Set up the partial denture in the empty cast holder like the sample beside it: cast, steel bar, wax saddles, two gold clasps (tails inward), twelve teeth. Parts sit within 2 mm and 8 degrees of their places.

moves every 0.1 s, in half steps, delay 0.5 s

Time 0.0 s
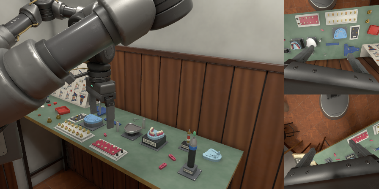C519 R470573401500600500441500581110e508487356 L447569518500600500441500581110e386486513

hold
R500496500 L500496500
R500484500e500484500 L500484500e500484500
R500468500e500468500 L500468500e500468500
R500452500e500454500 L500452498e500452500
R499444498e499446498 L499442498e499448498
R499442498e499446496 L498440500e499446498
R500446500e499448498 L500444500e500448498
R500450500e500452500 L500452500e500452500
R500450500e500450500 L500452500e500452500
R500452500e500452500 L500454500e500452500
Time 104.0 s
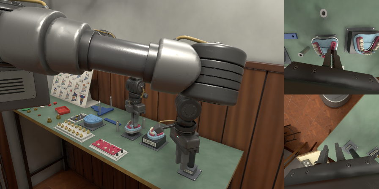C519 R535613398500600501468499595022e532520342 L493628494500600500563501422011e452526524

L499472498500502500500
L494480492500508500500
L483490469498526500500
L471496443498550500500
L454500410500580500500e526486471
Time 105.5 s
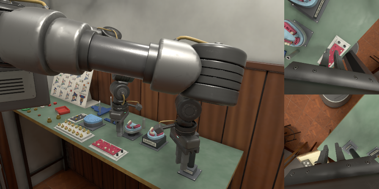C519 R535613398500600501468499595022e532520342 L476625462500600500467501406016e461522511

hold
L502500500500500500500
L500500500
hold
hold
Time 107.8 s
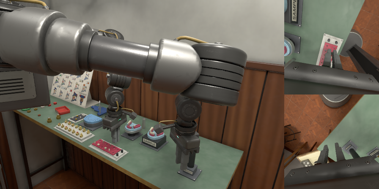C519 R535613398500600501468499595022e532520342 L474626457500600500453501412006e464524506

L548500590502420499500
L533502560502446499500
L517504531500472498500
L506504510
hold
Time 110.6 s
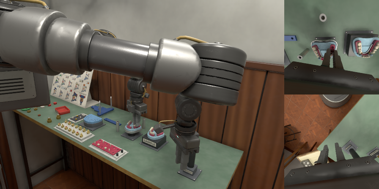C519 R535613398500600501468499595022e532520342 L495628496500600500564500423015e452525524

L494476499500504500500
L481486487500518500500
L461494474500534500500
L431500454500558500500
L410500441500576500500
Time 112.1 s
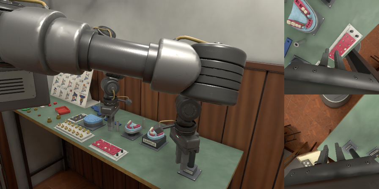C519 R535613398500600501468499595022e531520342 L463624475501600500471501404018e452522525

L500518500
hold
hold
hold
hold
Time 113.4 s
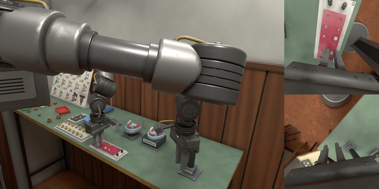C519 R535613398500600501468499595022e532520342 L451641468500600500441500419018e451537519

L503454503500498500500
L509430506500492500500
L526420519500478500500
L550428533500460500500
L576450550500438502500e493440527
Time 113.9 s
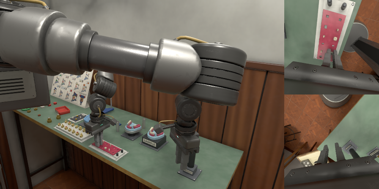C519 R535613398500600501468499595022e532520342 L451640468500600500441500419009e452537519

L595476565500418502500
L608492572500406500500
L611500575500400498500
L610500572500404498500
L606500571500408500500
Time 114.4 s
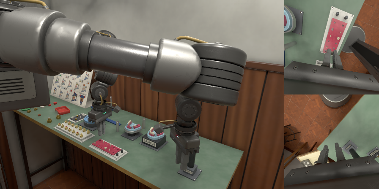C519 R535613398500600501468499595022e532520342 L456626471501600500452500412009e453525523

L590500561502422500500
L571500548502440499500
L544500529502464499500
L521504513500484498500
L507504504
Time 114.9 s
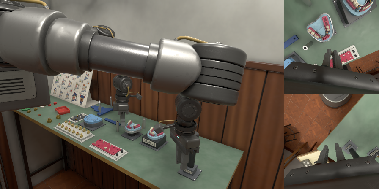C519 R535613398500600501468499595022e532520342 L481623487500600500524500403009e450520528

L500504500
L500500500500500500500
hold
L500500500
hold
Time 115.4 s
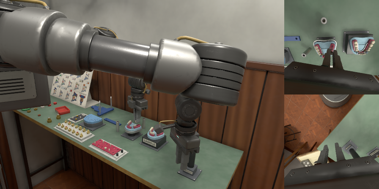C519 R536613398500600501468499595022e532520342 L496623497500600500563500423009e452522525

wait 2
L500510500
L502520500
L502522499
L502518500
L500512500
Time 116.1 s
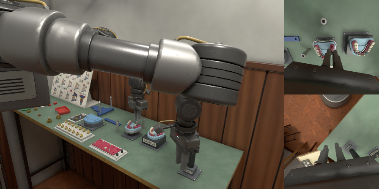C519 R535613398500600501468499595022e532520342 L496623497500600500563500423009e452523525

L498510500
hold
hold
hold
L498504500
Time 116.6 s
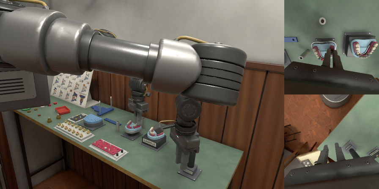C519 R535613398500600501468499595022e532520342 L497627497500600500563500423009e453525524

L498496500
L498484500
L500474502e503476505
L500478500
hold
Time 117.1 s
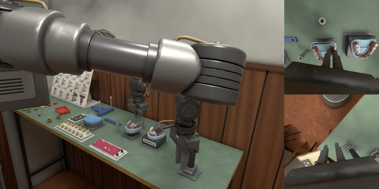C519 R535613398500600501468499595022e532520342 L497627497500600500563500423009e453525524

hold
hold
hold
hold
hold
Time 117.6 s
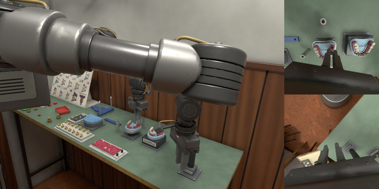C519 R535613398500600501468499595022e532520342 L497623497500600500563500423009e453522524

L500510500
L500520502
L500524502
L500518502
L500512500
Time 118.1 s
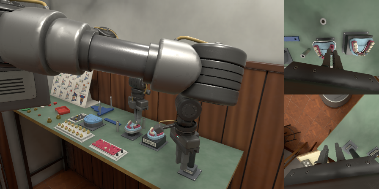C519 R535613398500600501468499595022e532520342 L497623497500600500563500423009e453522524

L500508500
hold
hold
hold
L500500500500500500510
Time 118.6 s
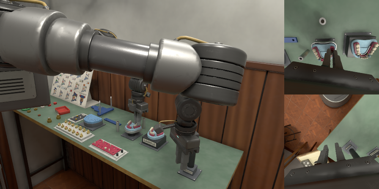C519 R536613398500600501468499595022e532520342 L497627497500600500563500423009e453525523

L500500500500500500507
hold
hold
L500492500
L498478500
L499470498
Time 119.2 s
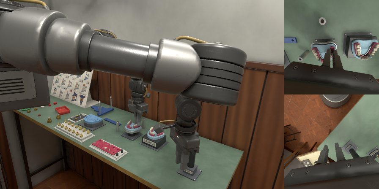C519 R535613398500600501468499595022e532520342 L497628497500600500563500423013e453525523

L497474497500504500500
L485484484500516500503
L465494465500536500500
L441498438500560500500
L420500416500586500500
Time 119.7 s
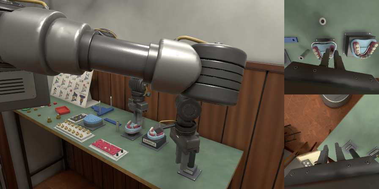C519 R535613398500600501468499595022e532520342 L497626497500600500563500423016e453524524

L407500401500602500500
L400504395500610502500e527496465
L404516398500606502500
L408536403500598502500
L426558422500578502500
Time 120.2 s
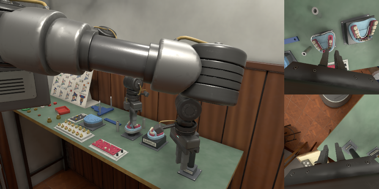C519 R536613398500600501468499595022e532520342 L489623489500600500540500408019e452521525

L449574446500554500500
L472572472500528500500
L488556489
L499532498498502500500
L500516500
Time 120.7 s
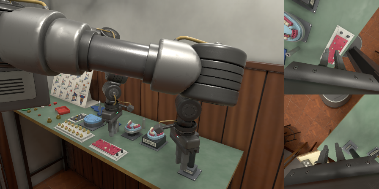C519 R535613398500600501468499595022e532520342 L466627465500600500457500410019e458523517

hold
hold
hold
hold
hold
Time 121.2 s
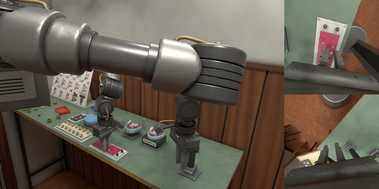C519 R535613398500600501468499595022e532520342 L461640460500600500441500419019e458535510

hold
L500498502500500500482
hold
hold
L500500500
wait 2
L500494500
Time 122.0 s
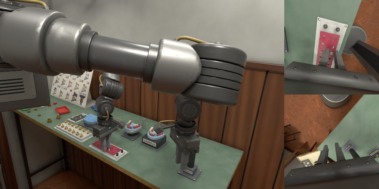C519 R535613398500600501468499595022e532520342 L461640460500600500441500419015e458536511

L500480500
L503456503500498500500
L508430508500492500500
L521420522500478500500e507428522
L541428543500460500500e496432534
L562450565500440502500
L580474586500420502500
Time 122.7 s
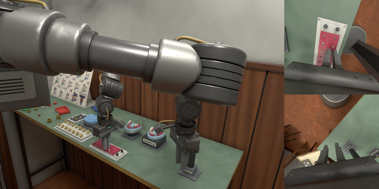C519 R535613398500600501468499595022e532520342 L461639460500600500441500419009e458535511

L590492594500408500500
L593500599502402500500
L590500594502404499500
L589500592500408498500
L575500580500422498500
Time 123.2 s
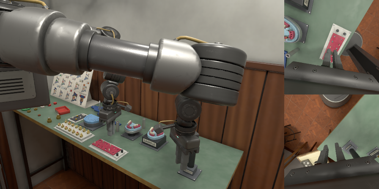C519 R535613398500600501468499595022e532520342 L468624467500600500462500408009e458521518

L558500564500442498500
L539500543502462499500
L519504521502482500500
L507504506500494500500
hold
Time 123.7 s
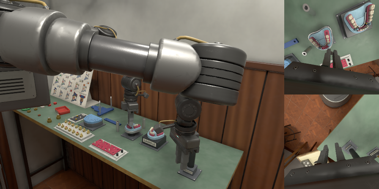C519 R535613398500600501468499595022e532520342 L490622490499600500537500407009e453521525

hold
hold
hold
hold
hold
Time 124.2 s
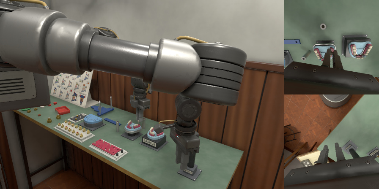C519 R535613398500600501468499595022e532520342 L499623499500600500563500422009e453522524

hold
L500510500
L498520500500498500500
L498524500
L500518500
L500512500
L500508500
L500504500
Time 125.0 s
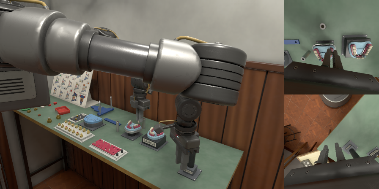C519 R535613398500600501468499595022e532520342 L499624499500600500563500422009e453523524

L500502500
hold
hold
L500502500500500500510
L500502500500500500506
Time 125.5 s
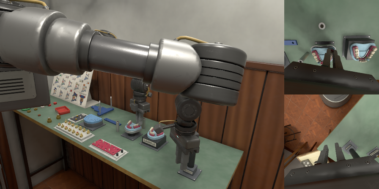C519 R535613398500600501468499595022e532520342 L499628499500600500564500423009e453526523

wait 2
L498490500
L498476500e503478505
L493470496500504500500
L480476491500512500500
L454486476500530500500
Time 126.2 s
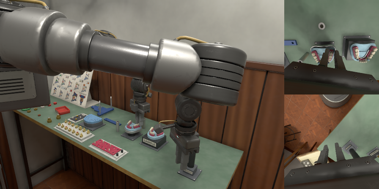C519 R535613398500600501468499595022e532520342 L499628499500600500564500423016e453526522

L423492462500550500500
L395498448500570500500
L379500439500586500500
L372502436500596502500
L370502435500600502500e498500501
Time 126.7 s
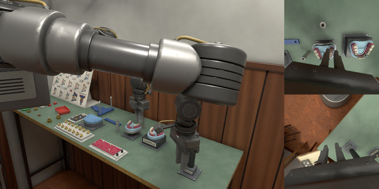C519 R535613398500600501468499595022e532520342 L498624498500600500561500421015e453522524

L374514434500596502500e507514489
L378534435500588502500e509542480
L395556448500570502500e504566474
L423574462500550502500e485590484
L456572479500528500500e473588491
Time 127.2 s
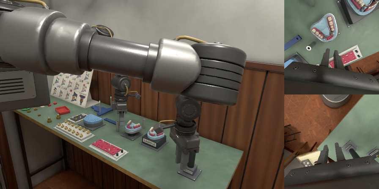C519 R535613398500600501468499595022e532520342 L474623487501600500508500400015e448520530

L480558491
L494532499
L500514500
hold
hold
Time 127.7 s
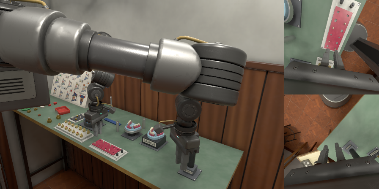C519 R535613398500600501468499595022e532520342 L448632473500600500445500416015e448531526

hold
hold
hold
hold
L500500500500500500492
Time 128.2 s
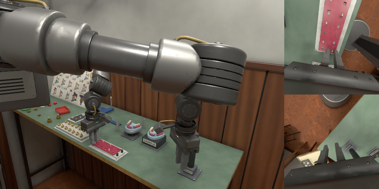C519 R535613398500600501468499595022e532520342 L445640472500600501441501419015e445540526

hold
hold
L500500500500500500497
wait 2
L500492500500500500509
L500478500
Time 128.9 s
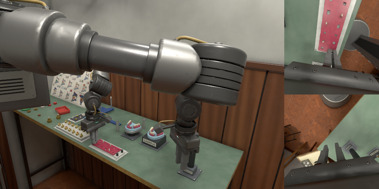C519 R535613398500600501468499595022e532520342 L445640472500600500441500419005e445540526

L506452501
L517426508500496500500
L538418520500492500500
L568430535500484500507
L593454548500476502500
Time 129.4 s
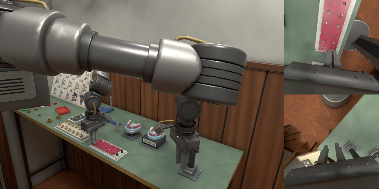C519 R535613398500600501468499595022e532520342 L445639472500600500441500419004e445540526

L612478556500468500500e499456514
L621494561500464500500e503470505
L621500561500466500500e510482494
L608498553500470498500e513490489
L587498542500478498500
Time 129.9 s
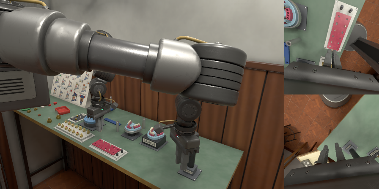C519 R535613398500600501468499595022e532520342 L454624477500600500447500415005e447527529

L557502528500486498500
L529504515
L509504506
hold
hold
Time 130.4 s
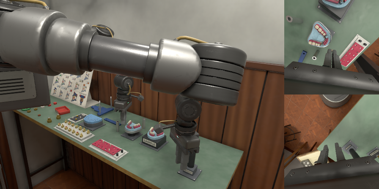C519 R535613398500600501468499595022e532520342 L481622490499600500471500404005e449520530

hold
hold
hold
hold
L500500500
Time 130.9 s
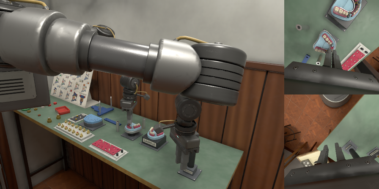C519 R535613398500600501468499595022e532520342 L487623493500600500475500403005e450520528

hold
hold
L500510500
L500520500
L500524500
L500518498
L500512500
L498510500
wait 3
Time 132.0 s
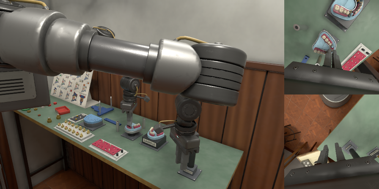C519 R535613398500600501468499595022e532520342 L487626493500600500475500403005e450522528

L500500500500500500510
L500500500500500500505
hold
hold
L500500500
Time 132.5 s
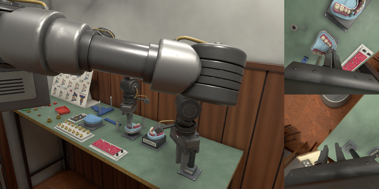C519 R535613398500600501468499595022e532520342 L487627493500600500475500403005e450523527

hold
L500498500
L500488500
L500476500500498500505
L498476500501496502500
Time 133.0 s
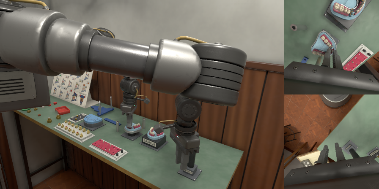C519 R535613398500600501468499595022e532520342 L487628493500600500475500403009e450524527

L494484499501488504500
L489492495500466508500
L480496491501440513500
L469500484499412520500
L458500477494394523500
L447500471489382526500e470534521
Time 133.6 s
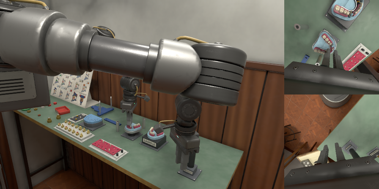C519 R535613398500600501468499595022e532520342 L487624493499600500477500403014e450521528

L441498465486382523500e449536539
L438498460481380520500e427542554
L436500458477380517500
L438498458474380512500
L442498459472380505500
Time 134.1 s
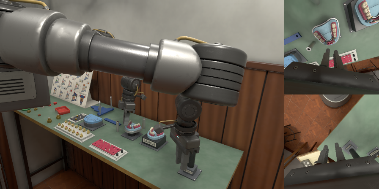C519 R536613398500600501468499595022e532520342 L480623489487599494539499408014e449525527

L449498463471378499500
L458502469472380495500e341554543
L471518476473384491500e348558522
L480538483476392488500e358568500
L488560489482414487500e383574480
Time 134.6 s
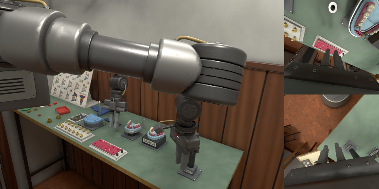C519 R535613398500600501468499595022e531520342 L466623480493593465598500480014e431536540

L491572496490440489500e417568469
L496566501498468493500
L498548501
L502526500500498498500
hold
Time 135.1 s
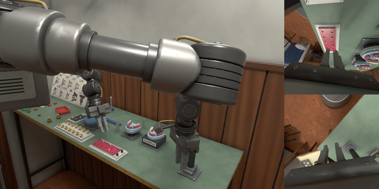C519 R535612398500600501468499595022e532520342 L458628474537584459574501567014e396550549

hold
hold
hold
hold
hold
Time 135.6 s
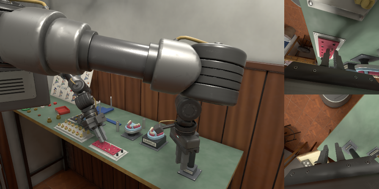C519 R535613398500600501468499595022e532520342 L457639474547581466559500581014e385560544

L500500500500500500493
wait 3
L500492500500500500497
L500478500
L505454503500502500500
L512428509500504500508
L530414522500512500500
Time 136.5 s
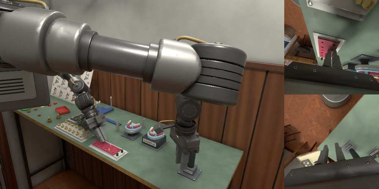C519 R535613398500600501468499595022e532520342 L457639474547581466559500581005e384561544

L556424539500520500500
L583446557500530500500
L598474569500538502500e582448512
L598490571500540502500e584458502
L586498562500534500500e578470494
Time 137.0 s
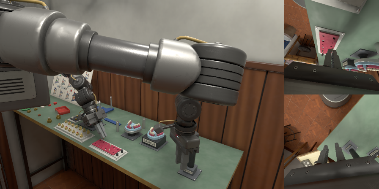C519 R535613398500600501468499595022e532520342 L458631474547581465560500580004e385557546

L565502547500524500500
L538506528500514500500
L516510512
L503508505
hold
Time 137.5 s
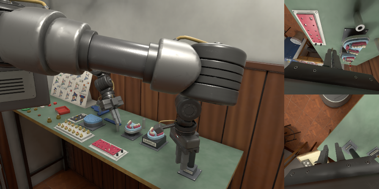C519 R535613398500600501468499595022e532520342 L476620487537581454577500563005e401544551

hold
hold
hold
hold
hold
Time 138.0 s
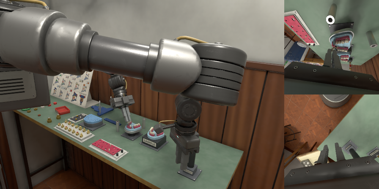C519 R535613398500600501468499595022e532520342 L485622494531581450584501554005e409542549

L500510498500502500500
L500520498500504500500
L500522498
L500518500
L500512500
L500508500
L500504500
